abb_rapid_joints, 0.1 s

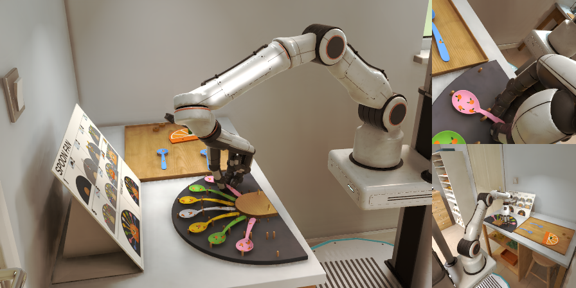R joints -22 43 68 -57 132 119, 584 159 36, 0 0 -100, -81 -58 0, 7, tips 22 52 177, 34 80 178, 9 80 178, -15 61 80, -31 59 72. Torso joints 387. Base. Camera 732 1252 627, -10 -91 -39, -99 12 -2
MoveAbsJ [-22.3,43.0,68.1,-56.9,132.3,118.5], vmax, fine, tool0;
g_MoveTo 6.8;
Set_thumb [22.0,52.0,176.8];
Set_index [34.2,79.8,178.3];
Set_middle [8.6,80.5,177.9];
Set_ring [-14.7,60.8,79.6];
Set_little [-31.0,59.1,72.1];
Set_torso [387.0];
Set_base [0.0,0.0,0.0];

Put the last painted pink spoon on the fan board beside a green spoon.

g_MoveTo 0.0;
Set_thumb [22.0,53.0,176.3];
Set_index [34.2,79.3,177.9];
Set_middle [8.6,80.6,177.4];
Set_ring [-14.3,60.6,79.0];
Set_little [-30.3,59.1,72.0];
Set_base [0.0,-0.1,0.0];
